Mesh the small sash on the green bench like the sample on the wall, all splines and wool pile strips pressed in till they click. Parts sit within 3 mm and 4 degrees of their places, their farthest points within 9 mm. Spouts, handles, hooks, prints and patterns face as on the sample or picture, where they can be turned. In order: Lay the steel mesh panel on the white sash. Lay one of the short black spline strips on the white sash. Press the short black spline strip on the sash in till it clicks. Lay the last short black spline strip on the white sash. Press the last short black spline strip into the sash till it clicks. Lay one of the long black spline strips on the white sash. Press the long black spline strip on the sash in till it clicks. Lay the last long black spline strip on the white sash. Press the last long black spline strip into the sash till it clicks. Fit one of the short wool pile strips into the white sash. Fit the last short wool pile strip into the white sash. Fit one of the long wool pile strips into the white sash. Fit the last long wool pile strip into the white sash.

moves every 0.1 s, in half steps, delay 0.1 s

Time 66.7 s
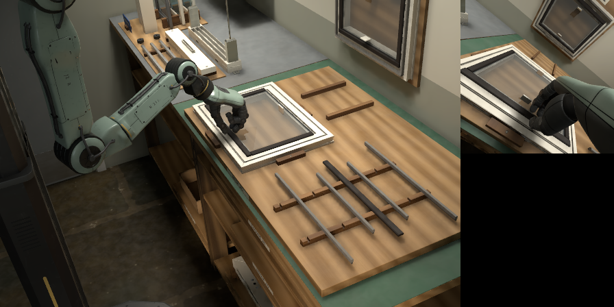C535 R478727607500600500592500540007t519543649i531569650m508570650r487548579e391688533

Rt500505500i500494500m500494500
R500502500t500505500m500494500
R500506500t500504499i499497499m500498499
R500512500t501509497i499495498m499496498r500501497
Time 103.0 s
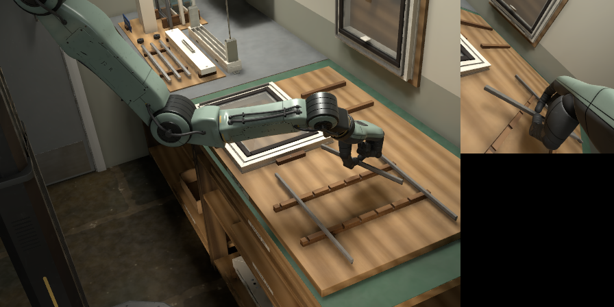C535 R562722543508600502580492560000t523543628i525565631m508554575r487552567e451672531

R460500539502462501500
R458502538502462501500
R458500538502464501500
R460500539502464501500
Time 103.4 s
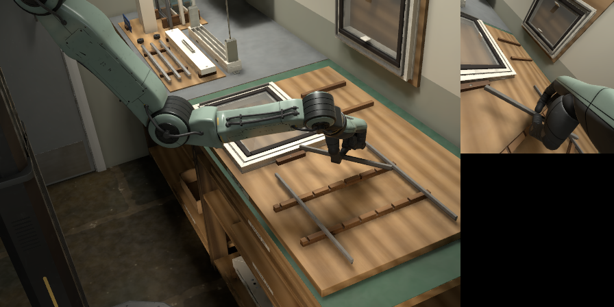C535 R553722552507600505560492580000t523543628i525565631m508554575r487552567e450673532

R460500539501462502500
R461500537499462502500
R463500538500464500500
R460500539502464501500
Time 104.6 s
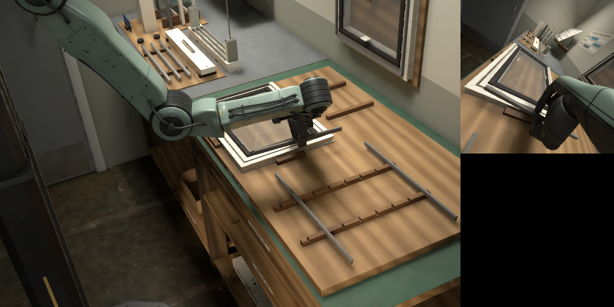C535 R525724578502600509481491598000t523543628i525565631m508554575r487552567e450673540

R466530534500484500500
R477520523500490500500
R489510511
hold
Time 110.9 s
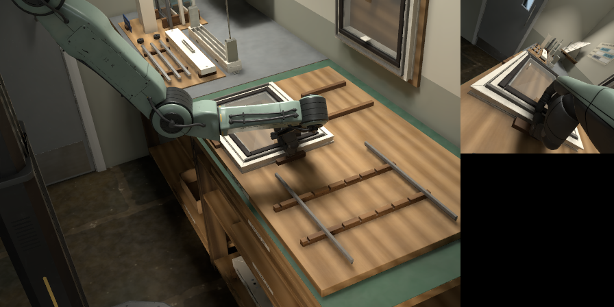C535 R518735584496599517470483594000t522544627i525567630m508554576r487552568e450672542

R499540502
R499542502
R499546502
R499550502
hold
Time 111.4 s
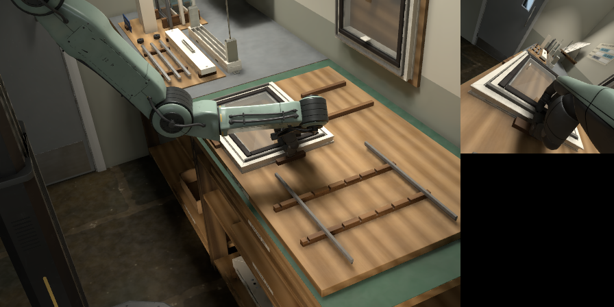C535 R518735584496598517470483594000t522545627i525567629m508554576r487552568e451672542

hold
R499542502t502516493i503483492
R499534502t502514495i502485494m500500499
R499526502t502512496i502486495
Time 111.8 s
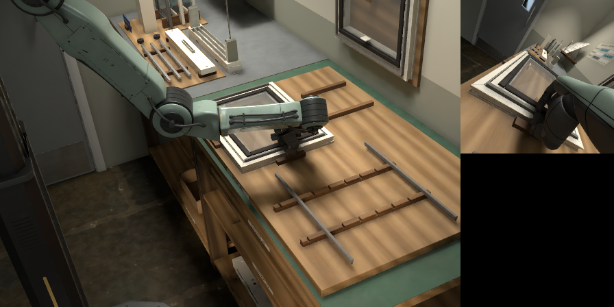C535 R518735584496598517470482594000t522545627i525567629m508554576r487552568e451672542

R495518503t501511496i501487495
R494510500i498489496
R498504501t502510496
R498500501
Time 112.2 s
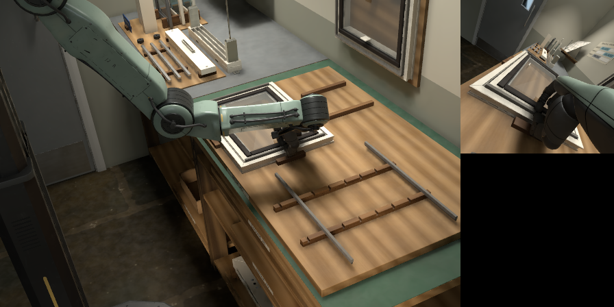C535 R518735584495599516470484594000t521545628i525567630m508554575r487552568e450673542

R501498502
Rt503510495
R503498503i502490495
Rt503509495
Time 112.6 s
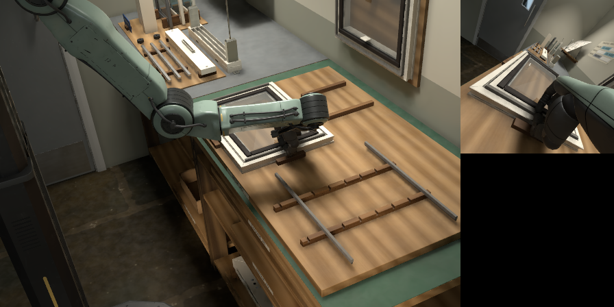C535 R518734585495599515470484594000t520544629i525566631m508554575r487552568e450673542

hold
hold
R502500501
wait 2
Rt501505497i501496497
Rt500499500i500499500
Ri500501500
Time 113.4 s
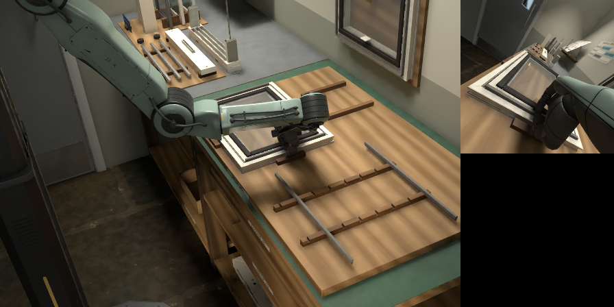C535 R518734585495599515470484594000t521544629i525565631m508554575r487552568e450673542

hold
Rt500499500i500502500
Rt500498500
Rt500495500i499506500m500500501r500500501
Rt501496500i499508499m500499506r500498505
Rt501499500i498509499m500499507r500499506
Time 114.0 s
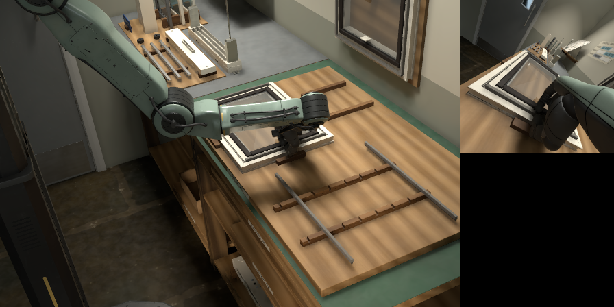C535 R518734585495599515470484594001t521541629i525567631m508554575r487552568e450673542

Rm500500507r500499506
Rm500500507r500499506
Rm500500506r500498505
R500500500i500500501m500499505r500498504
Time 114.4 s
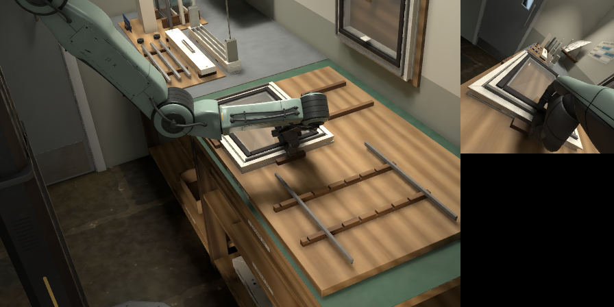C535 R518734585495599515470484594006t522540629i524576630m508553584r487550575e450673542

R500498500i500499501m500500502
R500488500498500499500t501504498i500498499m500500501
R501474498492502498500t502510495i502491496m500500497r500501497
R501466488488510497500t502516492i503486492m500500496r500500496
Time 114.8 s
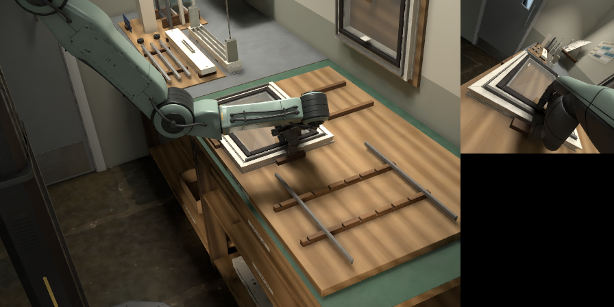C535 R518733585496599514470485594004t522541629i524575630m508553588r487548579e450673542

R502466469490522497500t500496501i500502501m500500502r500500501
R504478454494532500500t499491504i499506504m500500503
R506490448496536501500
R508498446498536501500m500500501
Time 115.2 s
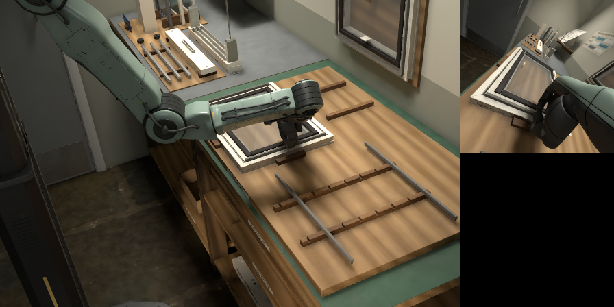C535 R519726579499600508485492599000t523544627i525572629m508553589r487548578e444676540

R508500448498536499500t500498501
R508500448498536499500
R506500448499536502500
R506500448500536500500
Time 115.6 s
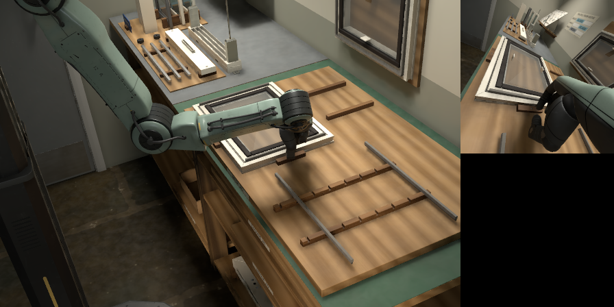C535 R521726567500600507513493599005t522539629i524573630m508553589r487548579e437680536

R506500448498536499500
R506502448498536501500
R508500448498536499500
R508500448498536499500
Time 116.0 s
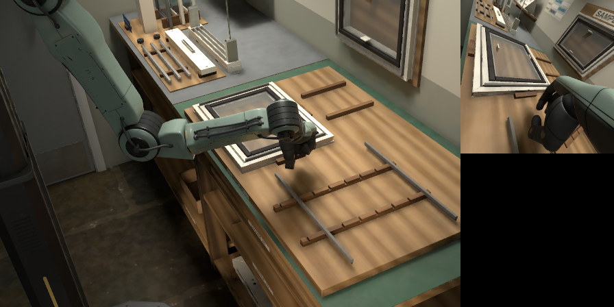C535 R523726555501600506540494591005t522539629i524573630m508553589r487548579e430682533

R508500448498536499500
R506500448498536499500
R506500448498534501500
R506500448498534501500
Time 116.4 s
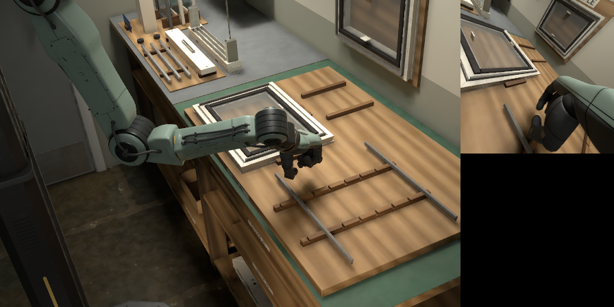C535 R524726543503600505564494576005t522539629i524573630m508553589r487548579e424684532

R508502448498536499500
R508504446498536499500
R507506444498536499500
R508516440498534499500
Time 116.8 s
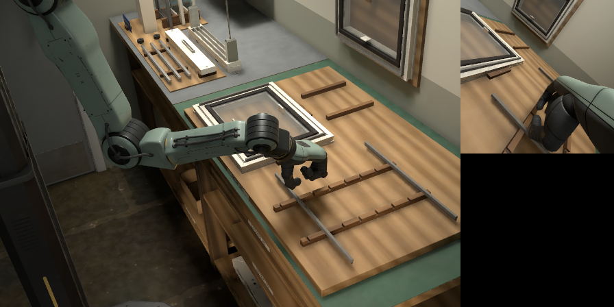C535 R526726531503600503583495556005t522539629i524573630m508553589r487548579e421685531

R509528436498532501500
R508530442498524501500
R505524458498516499500
R504514476498508499500
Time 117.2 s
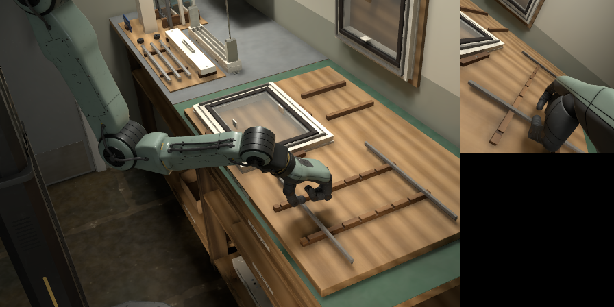C535 R528731518503600502593497535005t522539629i524573630m508553589r487548579e419685530

R500506492
hold
hold
hold
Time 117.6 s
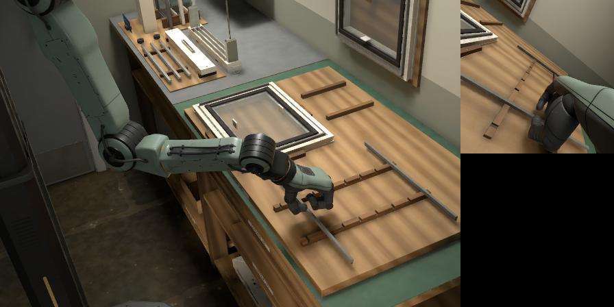C535 R528733514503600501595497532005t522539629i524573630m508553589r487548579e419685529

R502506501
R502512501
R499514502
R499514502t500502500i500499500
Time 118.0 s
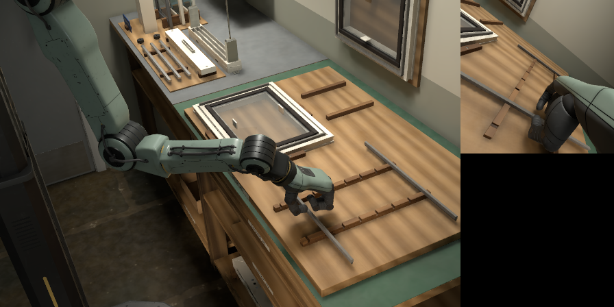C535 R528735514503600501595497532005t522539629i524573630m508553589r487548579e419685529

R500510500t500506500i500495500
hold
Ri500495500
Rt500498500i501495500
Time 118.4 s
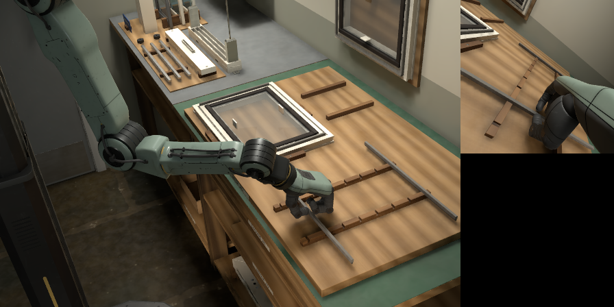C535 R528737515503600501595497532000t522543629i524570631m508553589r487548579e419685530

Ri501495500
Ri501495500
Rt500503499i500499499
Rt500506498i500498498m500500497r500500498
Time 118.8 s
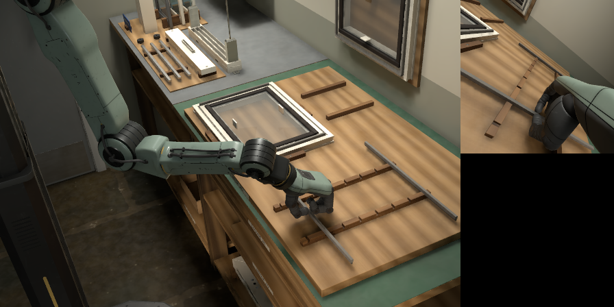C535 R528737515503600501595497532000t522542629i525564631m508553589r487548579e419685530

R500494500t501508497i501497497m500499496r500500496
R500482500t501506497i501495497
R500470500t501506497i501494497m500500496r500500496
R500462500m500500496r500500497
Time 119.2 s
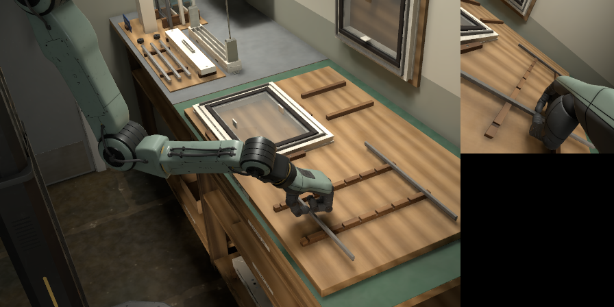C535 R528735515503600501595497532000t522544629i525566631m508552586r487549576e419685530

R500464500m500500496r500500497
R500470500m500500496r500501497
R500484500
R500496500500500500500m500500496r500501497
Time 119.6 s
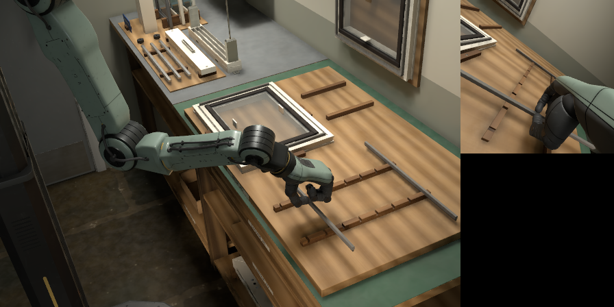C535 R528727515503600501595496532000t522544629i525566631m508552581r487549572e420685529

hold
Rm500501497r500501497
R498498501
R496486505501500496500
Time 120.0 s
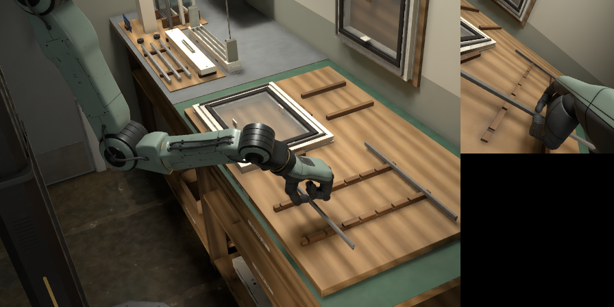C535 R528727515503600501595496532000t522544629i525566631m508552577r487550569e420685529

R492474514502500494500m500501499r500501499
R477476537501500496500
R462484564501500496500
R453492582
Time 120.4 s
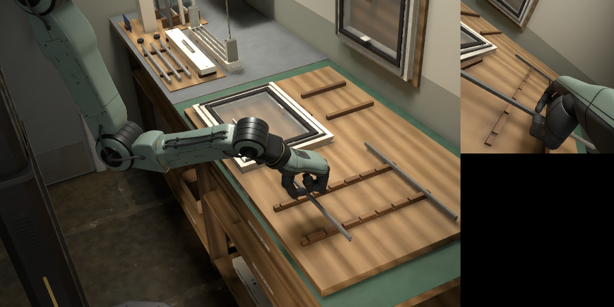C535 R526723519506600502595493532000t522544629i525566631m508554576r487551567e416686531

R449496590
R449500590
R449502590
R449502590
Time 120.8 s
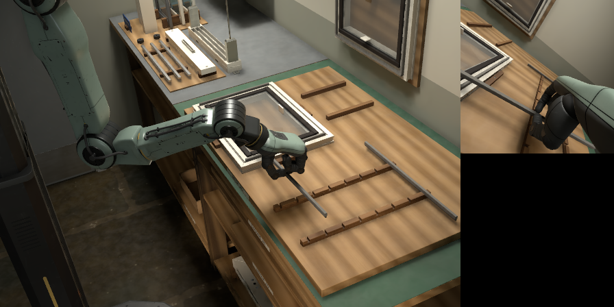C535 R515721538508600502594492532000t522544629i525566631m508554575r487551567e402688537

R446500591
R449500590
R449500590
R448500592502500499500
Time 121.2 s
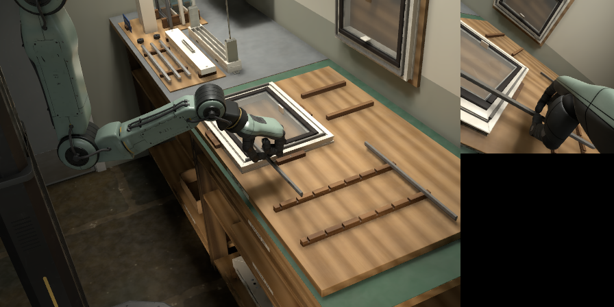C535 R503722558508600501595492532000t522544629i525566631m508554575r487551567e389688538

R449500590
R450502586
R452502584
R453500582
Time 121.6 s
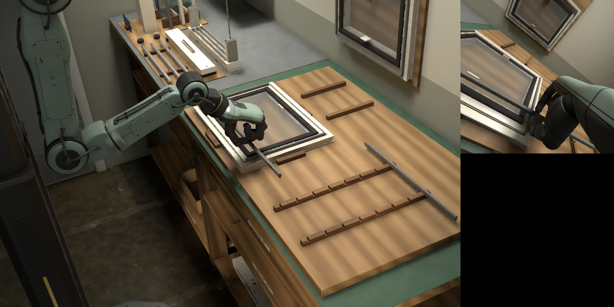C535 R492722578509600502595491531000t522544629i525566631m508554575r487551567e382687533

R451500580
R451504582
R449510581
R450520576
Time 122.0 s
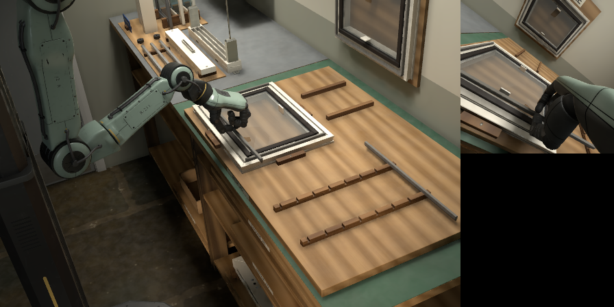C535 R481722596509600502595491531000t522544629i525566631m508554575r487551567e384687528

R457532567
R467532553
R480524536
R488514520
